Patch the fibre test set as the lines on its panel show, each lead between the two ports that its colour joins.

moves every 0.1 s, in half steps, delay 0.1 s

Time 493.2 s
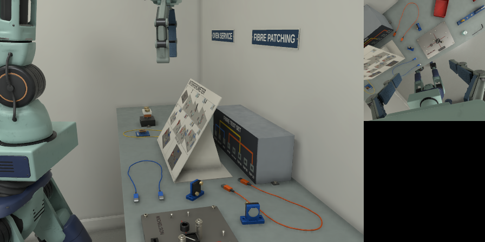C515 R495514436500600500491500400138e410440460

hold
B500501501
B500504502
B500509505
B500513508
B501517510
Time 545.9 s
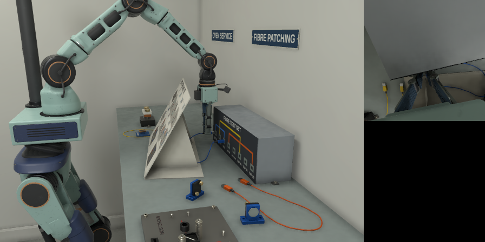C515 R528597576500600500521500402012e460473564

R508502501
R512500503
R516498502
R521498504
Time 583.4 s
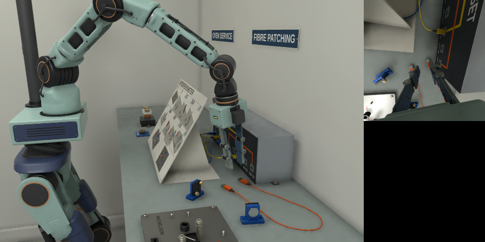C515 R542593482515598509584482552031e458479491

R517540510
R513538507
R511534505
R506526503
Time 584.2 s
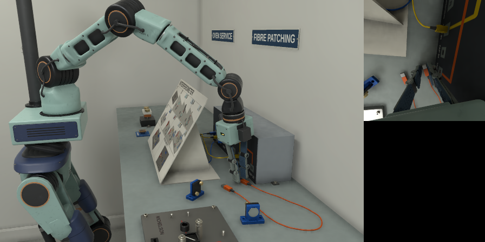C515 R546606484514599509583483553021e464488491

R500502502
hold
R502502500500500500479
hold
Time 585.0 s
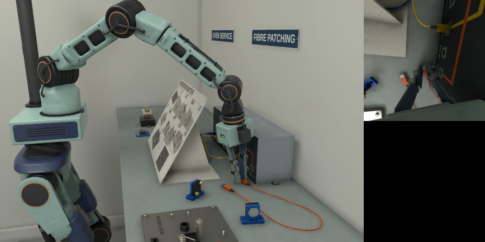C515 R546607484514599509583483553012e465489492

hold
hold
R494498497500502500500
R485496496500504500500
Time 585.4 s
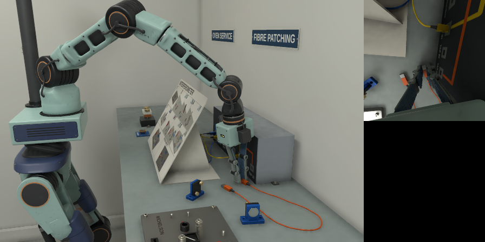C515 R546607484514599509583483553012e465489491

R479496492500506498500
R477498491500508500500
R477502493500508500500
R481504494500504500513
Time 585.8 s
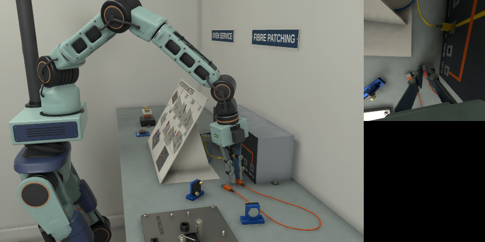C515 R542607483515598508586483548012e462486491

R490502497500502500500
hold
hold
R500502500
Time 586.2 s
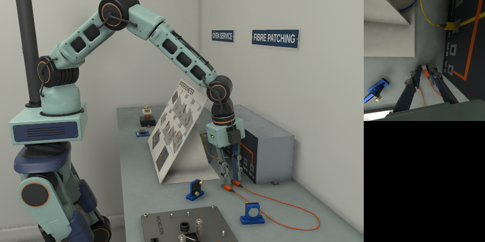C515 R540607482516598508587482547025e461484490

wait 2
R503500494498496504500
R509498487497492508500
R512500484495490509500
R514500484493490509500
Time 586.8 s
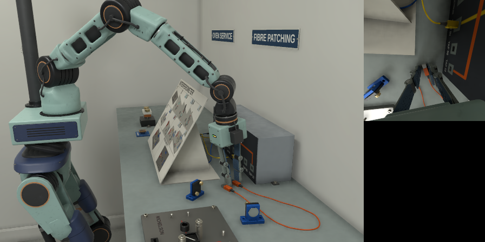C515 R540607481512599507586486550025e462486491

R512502484493494509500
R510504485493498509500
hold
hold
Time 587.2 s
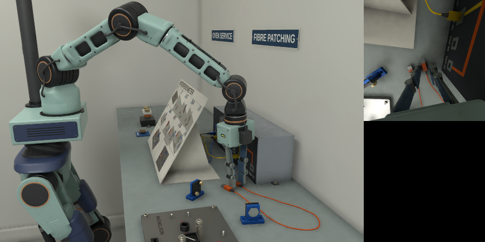C515 R543607477505600503584494554025e467491493

hold
R500500500500500500475
hold
hold
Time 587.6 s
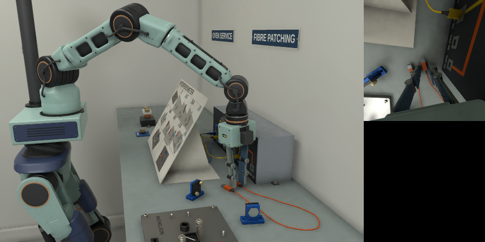C515 R543607477504600503584495554023e467492493

hold
hold
hold
hold
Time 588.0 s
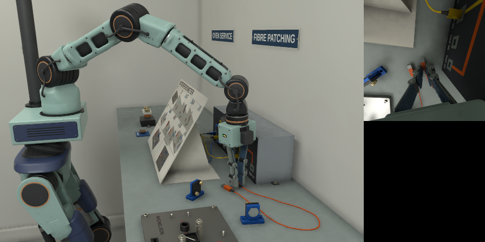C515 R543607477504600503584495554012e467492493

hold
R500488500500502500500
R500474498500504500500
R498464500500510500500
R496464504500518500500
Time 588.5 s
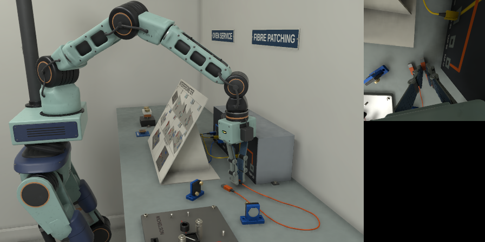C515 R543604477504600502585495552012e467490493

R498462514498528498500
R497460523496534498500
R494464531496534500500
R492468537496536500500
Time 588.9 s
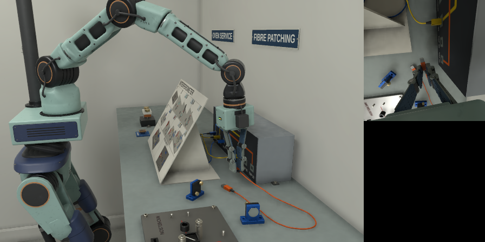C515 R542595481506600499594495533012e464482498

R495470541496536500500
R493470545496536500500
R491472545496536500500
R493472543496536500500
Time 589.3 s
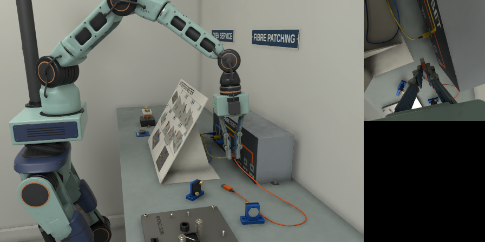C515 R541589490505600495600495506012e463475507

R490474539496536500500
R488476538494538503500
R490480537494538503500
R492486539496536502500
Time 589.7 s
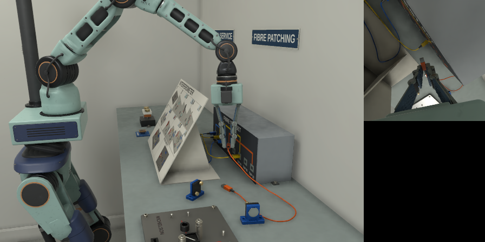C515 R539583499503599490597495478012e462469517

R494494539496536502500
R497500541496536502500
R501508542496536502500
R503512542496536502500
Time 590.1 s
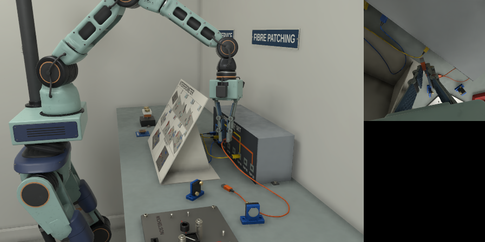C515 R537582507498599486588495452012e463469525

R501514542498536500500
R499516544500536500500
R497516543500536502500
R497514543500538502500
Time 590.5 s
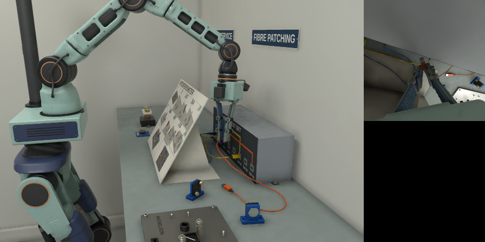C515 R537585517493599486571495430012e466472532

R495514543498538500500
R493516545500536500500
R495516547500536500500
R495516545500536502500
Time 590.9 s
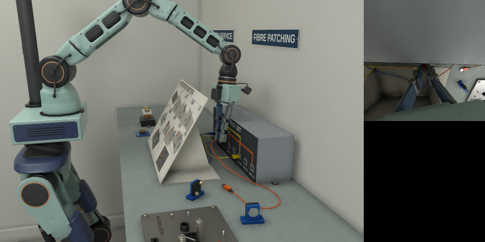C515 R536588526489599488548495412012e468474538

R495514541500532502500
R494514537500528502500
R497510527500522502500
R498508516500514502500
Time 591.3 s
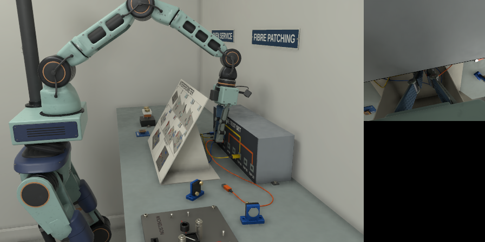C515 R535592535485598491526495404012e470477543

R499504508
R500500502500502500500
hold
R500500500
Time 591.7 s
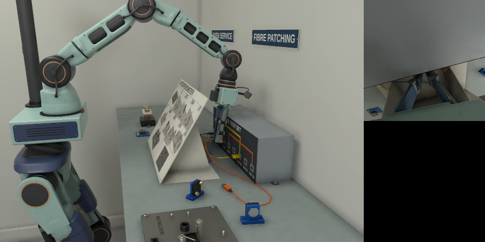C515 R535592537484598492522495403012e471479544

R500502500
R502506502501500494500
R504512502502500486500
R504516502504500481500
R504518502504500483500
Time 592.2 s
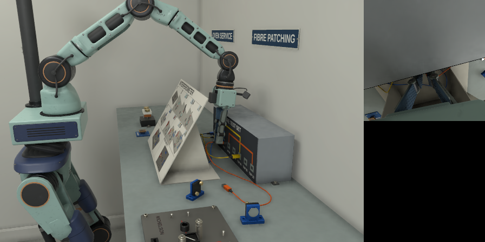C515 R536594537491599493521495402012e469477544

R504516500502500486500
R502514500503500488500
R504506500
R506502501
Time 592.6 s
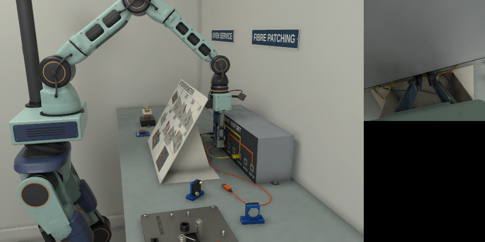C515 R536598537501600495521495402012e467473543

R508500503
R510500503
R512500503
R516500502500500498500
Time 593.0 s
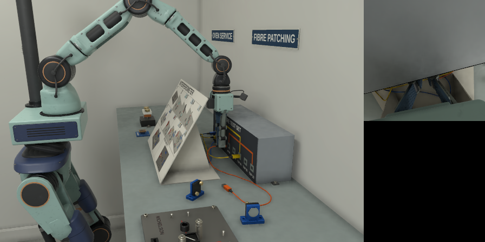C515 R538598537500600495521495402012e468474543

R521500504
R525500505
R529500507
R533500508
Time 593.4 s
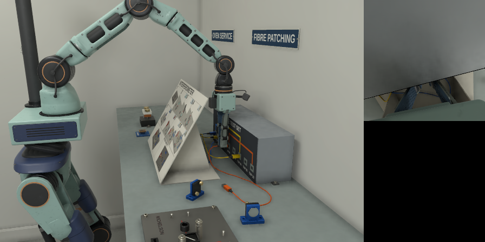C515 R539598538499600495521495402012e469476543

R533500506
R529500507
R515498504
R506498501
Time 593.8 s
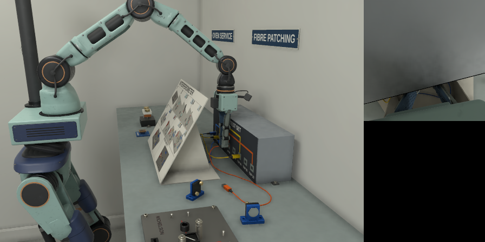C515 R541598538498600495521495402012e470478543

R500498500
R496498500
R494498501
hold
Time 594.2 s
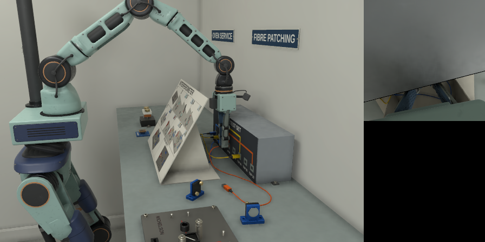C515 R541598538501600495521495402012e469476543

hold
R496498498500500500520
hold
hold
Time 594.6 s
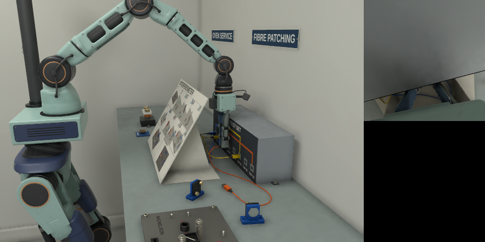C515 R540598538501600495521495402014e469476543

hold
hold
hold
R498490502
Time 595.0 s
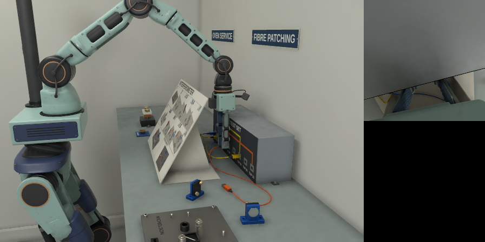C515 R540598538501600495521495402032e468475543

R498476502500500502500
R498460496499498506500
R494448485497494512500
R491448471497486512500
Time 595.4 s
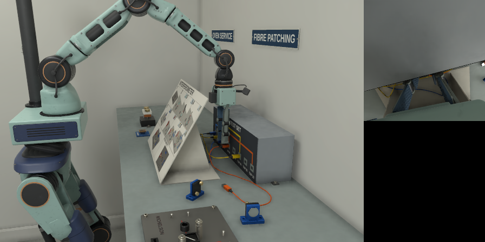C515 R539591537498600494522495403032e467474543

R487456455499476506500
R488466447502468502500
R492474445502462500500
R498482444502462500500
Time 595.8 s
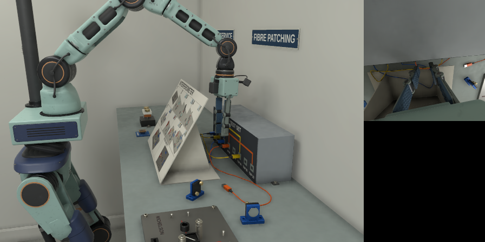C515 R537582527495600494541496409032e464470538

R504488445502464500500
R503490441500464500500
R501490437500462500500
R498492434500462502500
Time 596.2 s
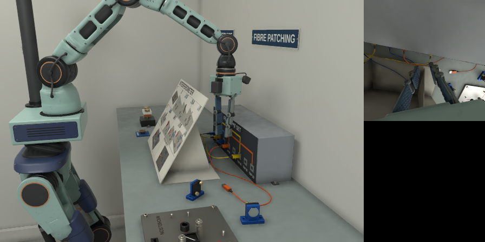C515 R537579515498600494565497424032e462468530

R496496434500462502500e497504470
R499502436498462500500
R503508439500462500500
R507516443502462500500
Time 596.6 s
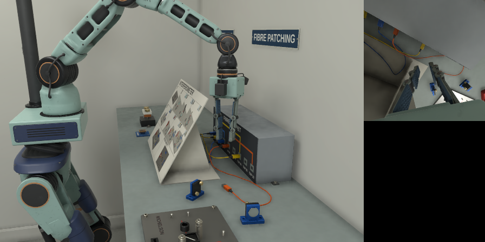C515 R537579500499600493584497446032e462468522

R510522447502464500500
R509520453502464500500
R507518457504462500500
R504514461504462500500
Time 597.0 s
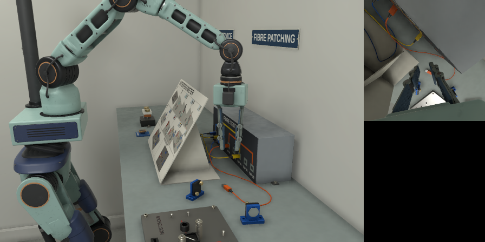C515 R539583489500600495596499472032e463473514

R500512466504464500500
R497510470502464500500
R492510469502462500500
R491512471502462500500
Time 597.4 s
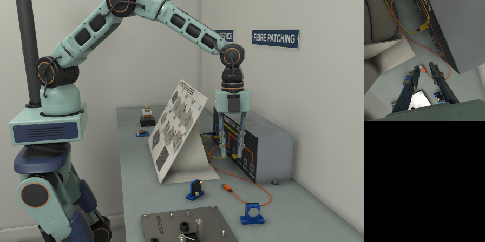C515 R539586482501600498600499501032e463476506

R489514471502462500500
R487516471502464502500
R487518473500470502500
R487516477500474500500
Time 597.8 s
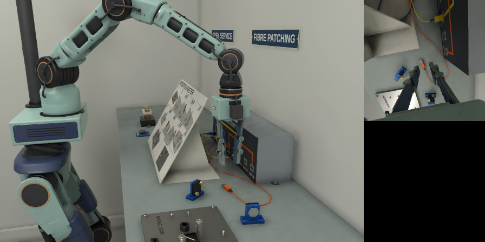C515 R536589475500600500596500528032e462478499

R490512485500480500500
R495508491500490500500
hold
hold
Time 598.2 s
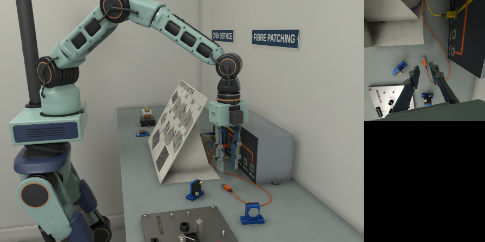C515 R535591472500600500592500540032e461480496

hold
R501512494
R505528487500498500500
R505546487
R503554490
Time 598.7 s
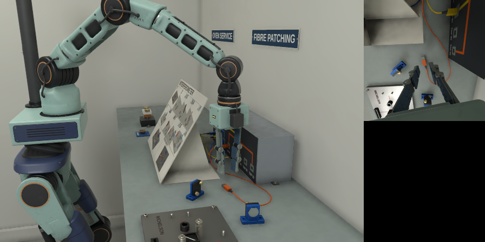C515 R535594471500600500592500540032e462482495

R499550494
R500540498
R500526500
R500518502
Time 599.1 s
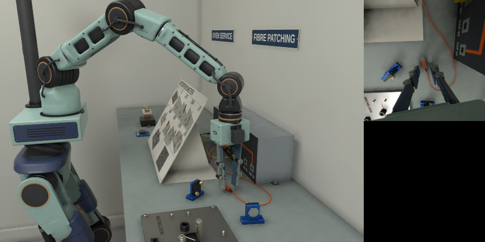C515 R535605470500600500591500540032e465488493

R500510502
hold
hold
R500500500500500500468
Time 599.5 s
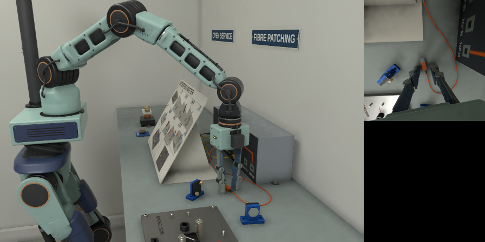C515 R535607470500600500591500540032e466489493

hold
hold
hold
hold
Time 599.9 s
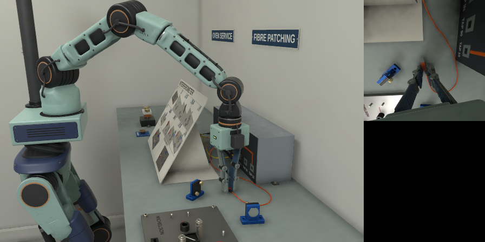C515 R535607470500600500591500540012e466489493

hold
hold
hold
R500486500
R500474500500502500500
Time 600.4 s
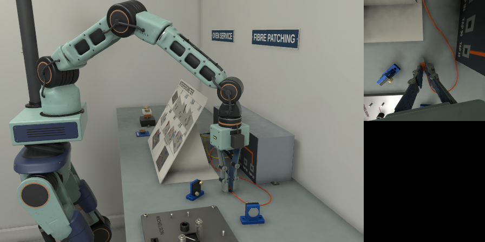C515 R535607470500600500591500540012e466489493

R500472500500510500500
R500476502500518502500
R504474502500524502500
R506470503500530500500
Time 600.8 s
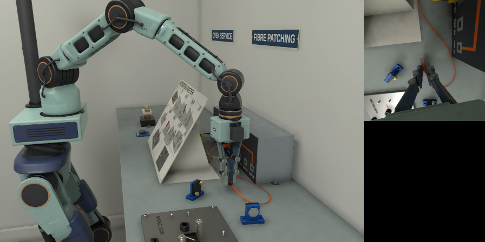C515 R536601470500600500595500532012e464486494

R509472505500534500500
R509476507500536500500
R511482509498538500500
R511486509498538500500
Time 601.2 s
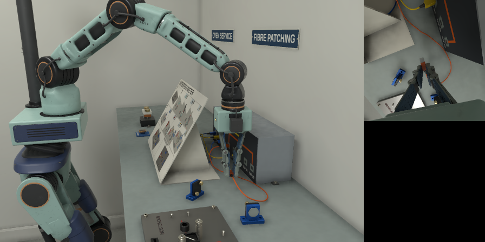C515 R537595471500600500600500505012e465484497

R513490509500536500500
R513492509500536500500
R511494509500536500500
R509494511498538500500
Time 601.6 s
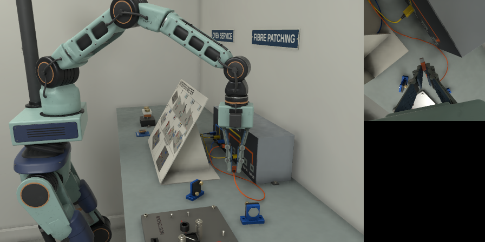C515 R540593473499600499597500477012e466484501

R509496511498536500500
R511496511498536500500
R509498511498536500500
R508500513498536502500
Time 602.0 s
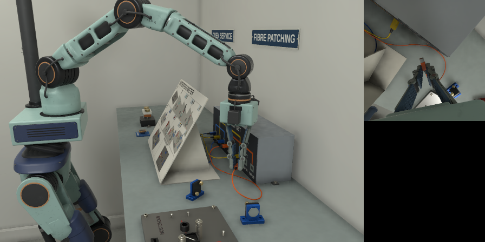C515 R542592475499600498587500451012e469484504

R508500513498538502500
R508502513498538502500
R505502511498536502500
R506500513496536502500
